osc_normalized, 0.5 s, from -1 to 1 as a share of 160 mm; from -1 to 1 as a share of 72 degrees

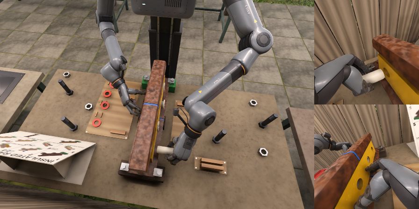R 439 -47 113, -4 86 -50, 99 -1 -10, 95, tips 17 -10 123, 28 99 126, 6 104 125, -13 40 66. L 665 112 124, -1 -41 -91, -100 4 -1, 24, tips 17 -23 124, 25 -64 125, 6 -62 124, -14 -43 56. Base. Camera 840 88 795, -51 -8 -86, -15 99 0

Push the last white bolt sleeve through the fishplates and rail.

[-0.003, 0.009, -0.002, 0.000, 0.000, 0.000, -0.99, 0.000, 0.000, 0.000, 0.006, 0.023, -0.009, 0.000, 0.000, 0.000, 0.000, 0.000, 0.000, -0.001, -0.004, -0.003, 0.001, 0.003, 0.005, 0.81, 0.000, 0.000, 0.000, 0.000, 0.000, 0.000, 0.000, 0.000, 0.000, 0.000, 0.000, 0.000, 0.000, 0.000, -0.001]
